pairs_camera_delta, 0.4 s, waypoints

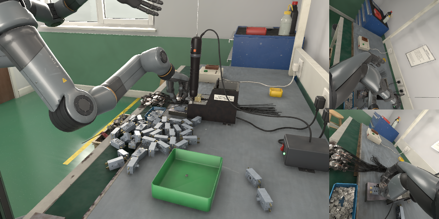R 54 -47 1037, 10 87 49, 75 -39 54, 18, tips 17 31 124, 25 66 125, 6 65 124, -14 42 56. L -53 -426 1001, 77 40 -50, -52 -6 -85, 96, tips 17 13 122, 29 -106 123, 6 -107 125, -18 -107 121. Camera 431, 0 -92 -39

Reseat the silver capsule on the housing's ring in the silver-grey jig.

R: position x=-2 y=-10 z=-4 rotation rx=-3.7 ry=-6.8 rz=-0.1 grip=-15 thumb thumb_x=+1 thumb_y=+12 thumb_z=-3 index index_x=+0 index_y=-6 index_z=-1 middle middle_x=+0 middle_y=-6 middle_z=-2 ring ring_x=+0 ring_y=+0 ring_z=+0 | L: position x=+0 y=+0 z=+0
